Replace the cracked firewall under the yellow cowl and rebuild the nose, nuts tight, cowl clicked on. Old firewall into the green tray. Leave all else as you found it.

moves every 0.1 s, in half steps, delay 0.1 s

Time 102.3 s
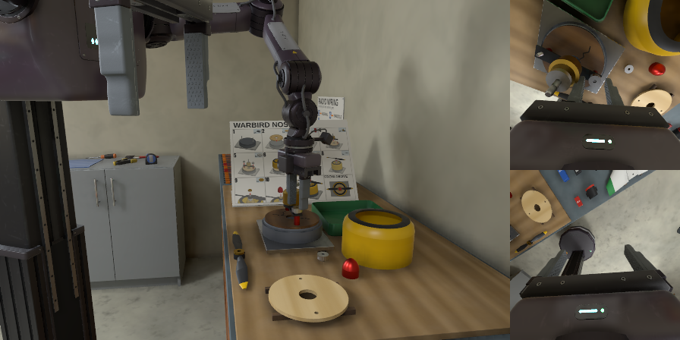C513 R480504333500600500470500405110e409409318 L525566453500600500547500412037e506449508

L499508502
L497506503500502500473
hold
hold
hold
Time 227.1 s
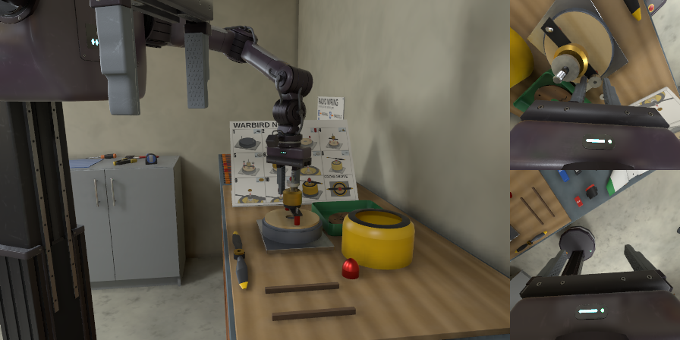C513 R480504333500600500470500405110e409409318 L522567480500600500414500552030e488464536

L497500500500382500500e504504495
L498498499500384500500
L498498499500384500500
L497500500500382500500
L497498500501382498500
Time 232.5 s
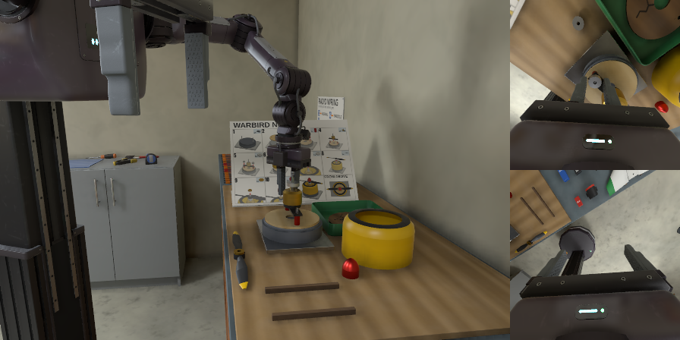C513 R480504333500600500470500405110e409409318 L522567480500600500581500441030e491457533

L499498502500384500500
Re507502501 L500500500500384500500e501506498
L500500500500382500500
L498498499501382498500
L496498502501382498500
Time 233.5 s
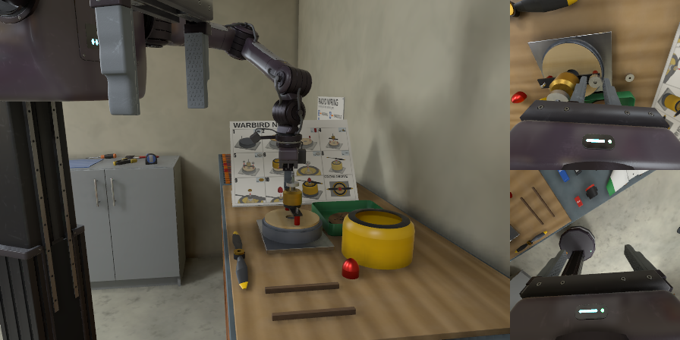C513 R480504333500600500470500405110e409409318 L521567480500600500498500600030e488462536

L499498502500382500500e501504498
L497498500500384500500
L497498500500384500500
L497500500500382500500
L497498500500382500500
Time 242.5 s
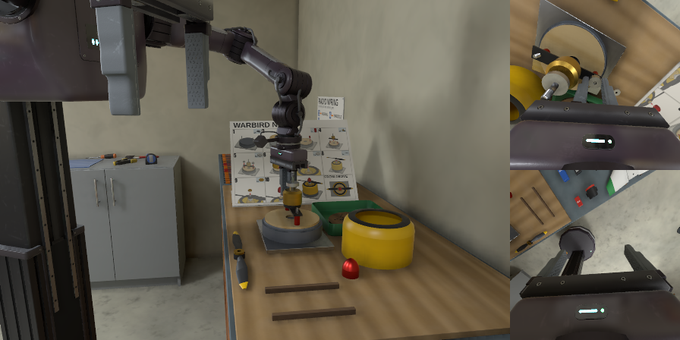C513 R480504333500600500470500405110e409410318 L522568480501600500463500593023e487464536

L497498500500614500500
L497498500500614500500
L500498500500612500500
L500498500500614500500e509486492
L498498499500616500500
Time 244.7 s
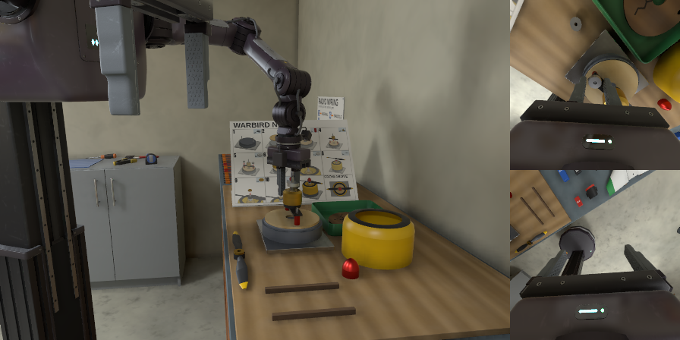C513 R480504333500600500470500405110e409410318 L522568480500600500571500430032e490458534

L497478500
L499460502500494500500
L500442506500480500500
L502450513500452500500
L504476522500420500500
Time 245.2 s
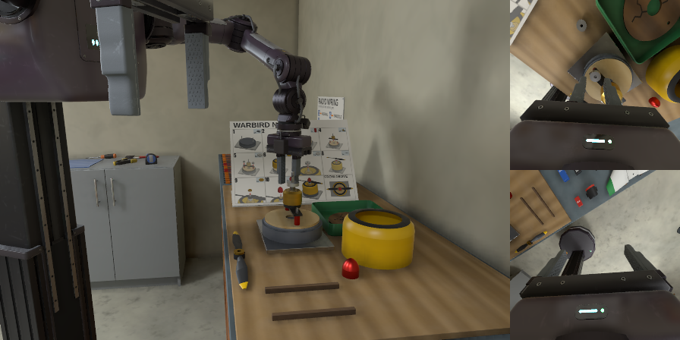C513 R480504333500600500470500405110e409410318 L522558481500600500579500439032e488456537

L505502528500400500500e491504508
L508516528500394500500e495506503
L509522529500394500500e496510505
L506522529500394500500e496510505
L506520529501394498503
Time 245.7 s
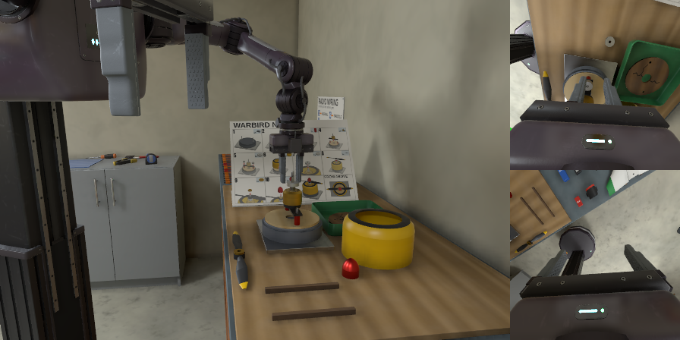C513 R480504333500600500470500405110e410409318 L524560488500600500596500529032e484457540

L506522529501394498500
L506522529500394500500
L506522529500394500500
L508522528501394498500
L508524528501394498500
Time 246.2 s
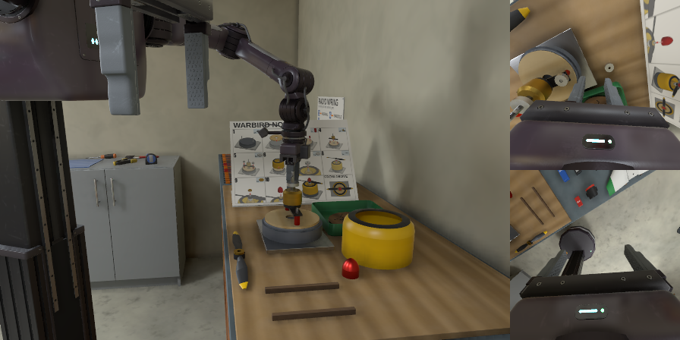C513 R480504333500600500470500405110e410409318 L527567496499600500527500596035e482460542

L508524528500394497500e500506500
L506524529498396499500
L506528527500406500500
L503536521500422500500
L502540513501446498500
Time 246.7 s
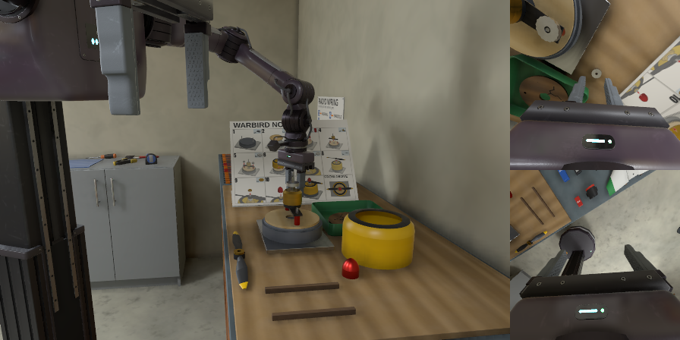C513 R480504333500600500470500405110e410409318 L529575504500600500438500578035e481463542

L500536506501476498500
L498528499
L496520499
L497512500500500500500
hold
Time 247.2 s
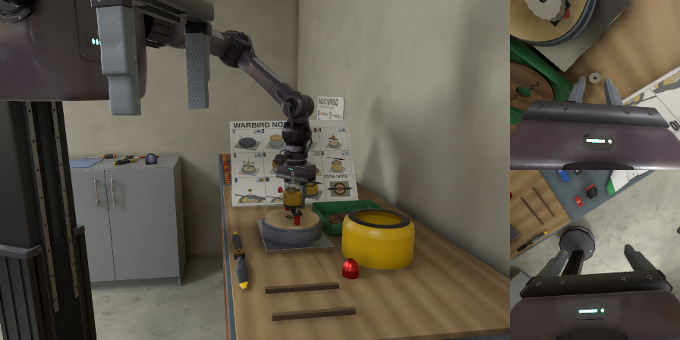C513 R480504333500600500470500405110e410409318 L529583505500600501425500566035e483466540

hold
hold
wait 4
L497508497
L497518497
L496518499
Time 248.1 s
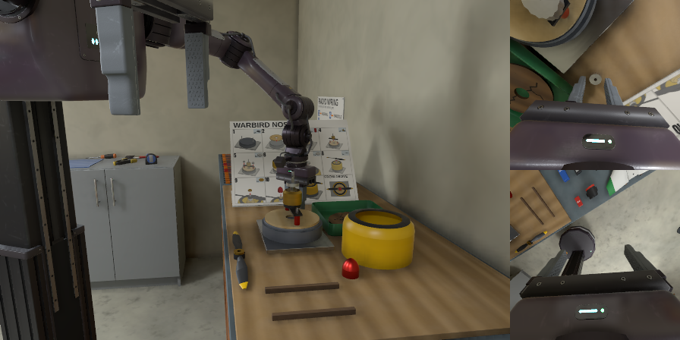C513 R480504333500600500470500405110e410409318 L529585505500600500425500566035e483467540

L497512500
L497506500
L497502500500500500475
hold
hold
hold
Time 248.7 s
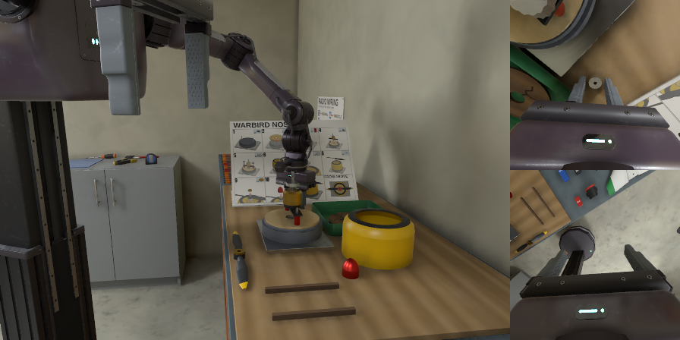C513 R480504333500600500470500405110e410409318 L529588505500600500425500566035e485469538

hold
hold
L498496499
L498486499
L497470497498498499500
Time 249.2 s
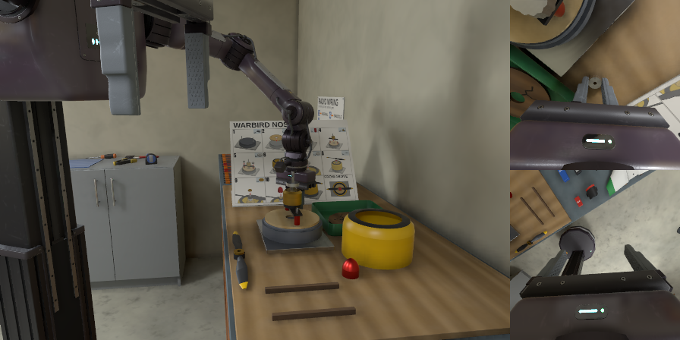C513 R480504333500600500470500405110e410409318 L529588505500600500425500566024e485469538

L497446492498490499500
L496430480500476500500e495476509
L493422459502450501500
L492418440502426501500
L491420431500414500500
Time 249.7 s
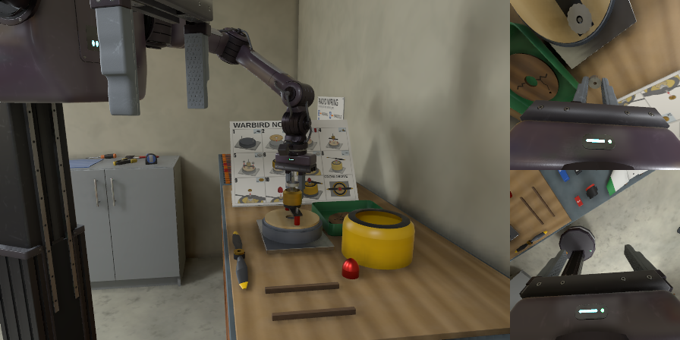C513 R480504333500600500470500405110e409410318 L529573500500600500413501549024e482464542

L491424428499412502500
L491424428499410502500
L491424428502408501500e533486471
Re507492501 L491426426502406501500e541470462
Re505496504 L492436421500404500500e546450453
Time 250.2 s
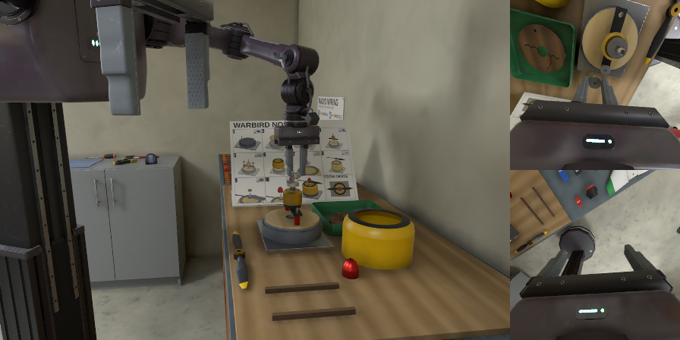C513 R480504333500600500470500405110e410409318 L527552481500600500405500468024e486461538

L490458423500400500500e546458447
L490478423500398500500e544474443
L488504423499400502500e544496437
L491522426497404500500e540514436
L494548449498436499500
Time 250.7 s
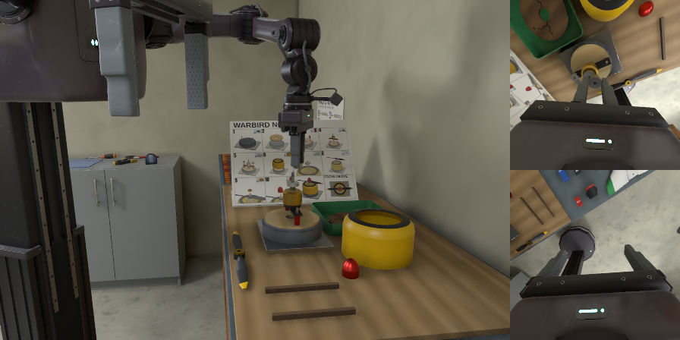C513 R480504333500600500470500405110e409409318 L525543459500600501469501405024e498453524

L496570480500472500500
L497568497
L497556503498498499500
L499538504
L497524503
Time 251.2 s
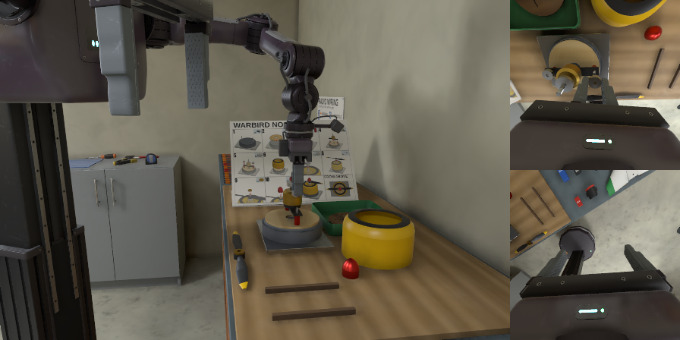C513 R480504333500600500470500405110e409409319 L525559452500600500499500400024e503460516

L497514500
L497510500
L499506502
hold
hold
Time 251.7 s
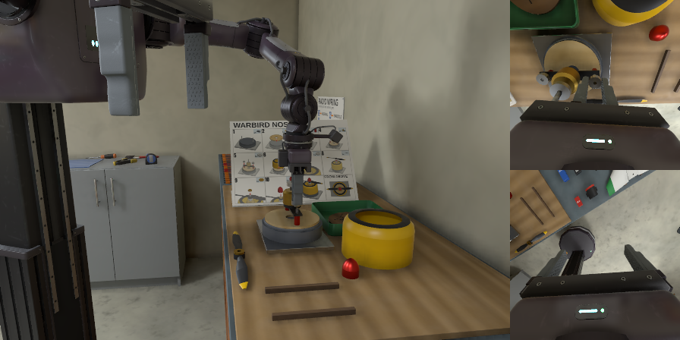C513 R480504333500600500470500405110e409409319 L524563452500600500499500400024e503463516

hold
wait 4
L499498504
L499500504
L499504502
L499508502
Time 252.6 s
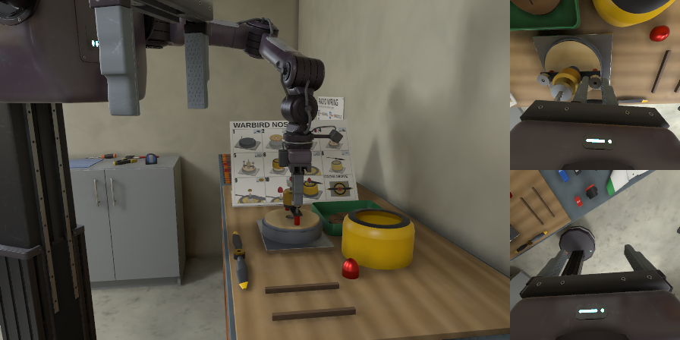C513 R480504333500600500470500405110e409409319 L525563453500600500499500400024e503463516

L499508502
L497508500
L496512502e502502494
L497512503e502500494
L499506502
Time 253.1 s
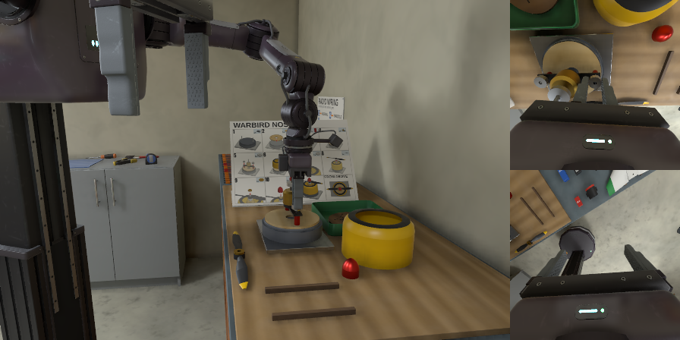C513 R480504333500600500470500405110e409409319 L525566453500600500499500400024e503464515

L499502502500500500500
hold
hold
L499502502500548500500
L499502502500598500500e505488491
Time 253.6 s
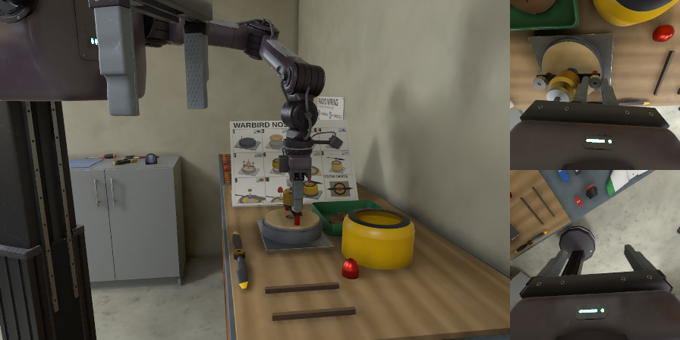C513 R480504333500600500470500405110e410409318 L525567453500600500494500400024e503463515

L499502502500616500500
L499502502500616500500e507480485
L497502500500616500500
L497502500500616500500e507480482
L497502500500618500500
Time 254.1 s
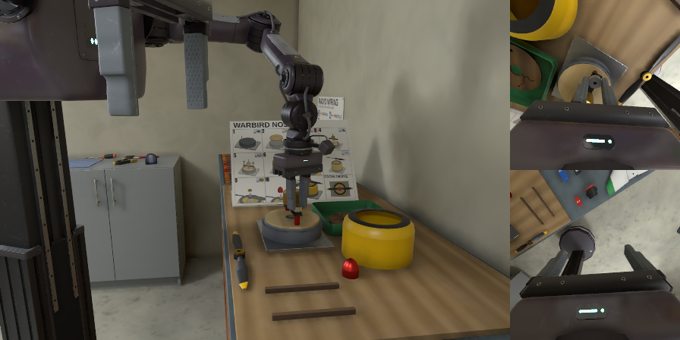C513 R480504333500600500470500405110e410409318 L525567453500600500409500458024e504459513

L496502502500618500500e504492493
L496502502500618500500
L496502502500616500500e501504498
L496502502500616500500
L496502502500618500500e501506498
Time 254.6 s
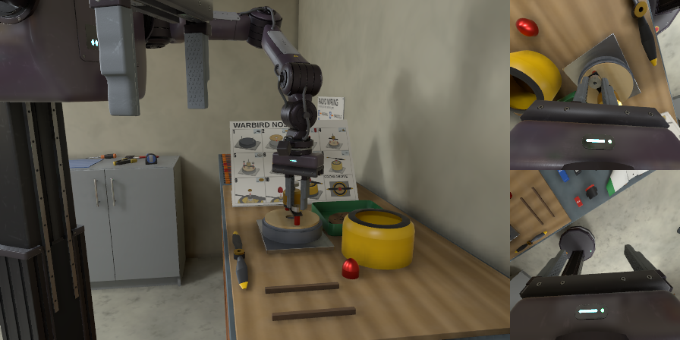C513 R480504333500600500470500405110e409409319 L524567453500600500421500561024e505456512

L496502502500618500500
L497502503499616502500e501504498
L497502503500618500500
L497502503500618500500e501506498
L497502503500616500500
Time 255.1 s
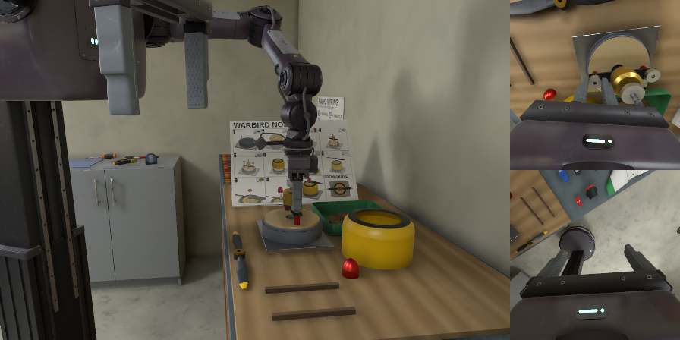C513 R480504333500600500470500405110e409409318 L524567453500600500520500598024e505456512

L497502503500616500500e501506498
L497502503500616500500
L497502503500616500500e501506498
L497502503500618500500
L497502503500618500500e502504494
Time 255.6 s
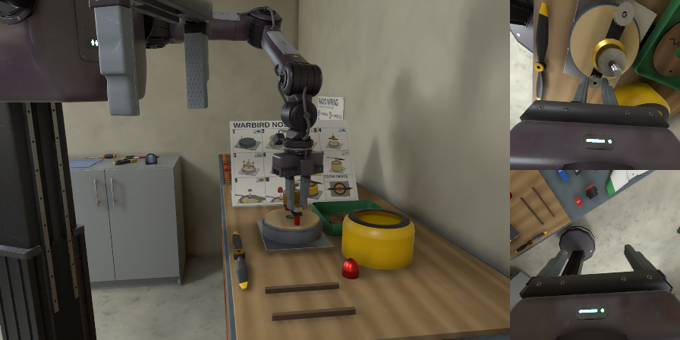C513 R480504333500600500470500405110e409409318 L525567453500600500596500528024e505456512

L497502503500618500500
L499502502500616500500
L499502502500616500500
L499502502500610500500
L499502502500576500500
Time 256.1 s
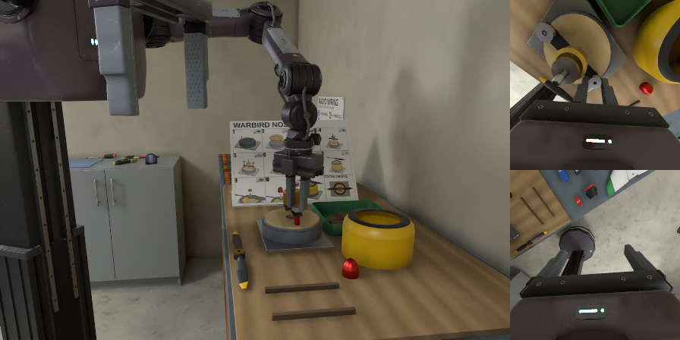C513 R480504333500600500470500405110e409409318 L525567453500600500569500427024e505453510

L497502503500536500500
L497502503500514500500
L497502503500504500500
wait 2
L497502503500500500510
L497502503500500500506
hold
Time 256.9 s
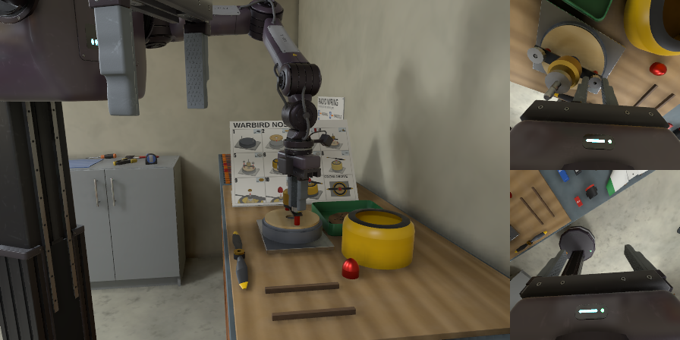C513 R480504333500600500470500405110e409409318 L525567453500600500547500412024e506451509

hold
hold
hold
L499498502500472500500
L499498502500426500500
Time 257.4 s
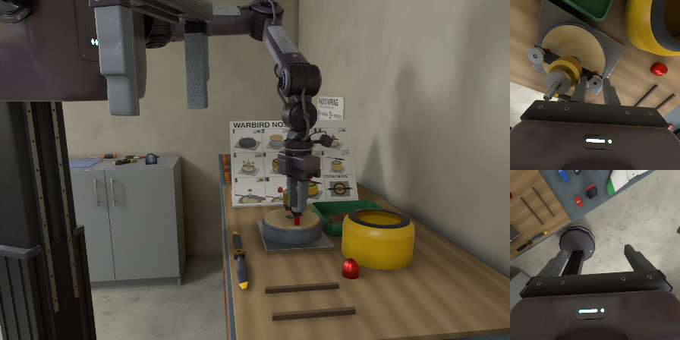C513 R480504333500600500470500405110e409409318 L525567453500600500549500413030e506452509

L499496502500394500500
L497498500500384500500
L497498500500382500500
L499498502500382500500e499518507
L499498502501382498500
